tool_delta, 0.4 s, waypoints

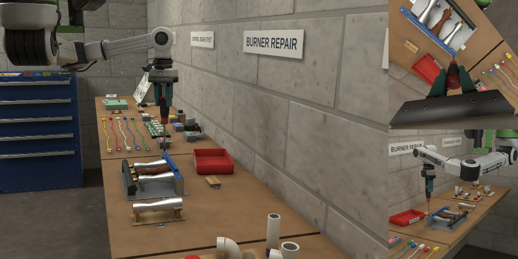R -106 237 1381, 1 100 0, -92 1 40, 31. Base. Camera 481, 0 23 97, 100 -1 0

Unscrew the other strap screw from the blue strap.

R501502500500500611469 B500500500
